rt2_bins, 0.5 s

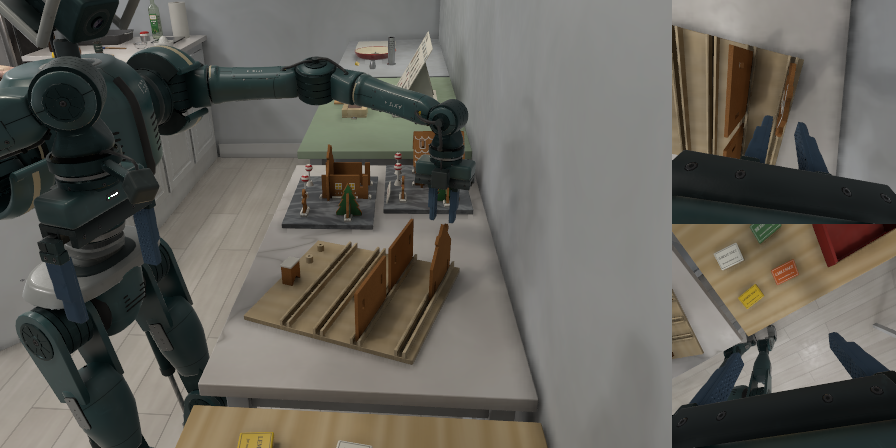R 401 -359 385, 0 0 -100, 0 -100 0, 110. L 627 309 184, -1 0 -100, 100 -5 -1, 30. Base. Camera 842 -761 722, -35 82 -46, 93 38 -4

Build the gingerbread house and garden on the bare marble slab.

0 128 128 128 128 128 128 0 129 129 106 128 128 128 186 128 128 128
